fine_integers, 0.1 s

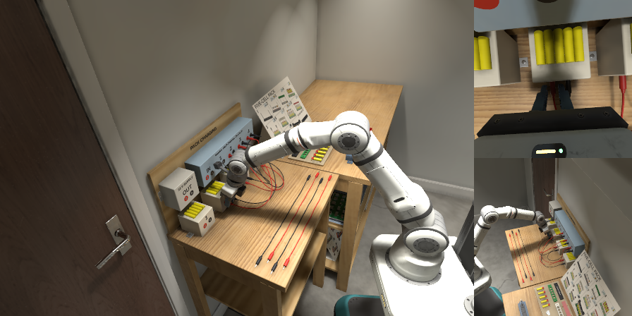R 699 -158 46, 32 -13 -94, -38 -92 0, 21. Base. Camera 454 681 821, 18 -81 -55, -98 -14 -12
69947,-15829,4563,29664,-5909,5295,2130,0,0,0

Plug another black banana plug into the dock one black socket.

69878,-15875,4835,29675,-5920,5261,2130,11,0,-1
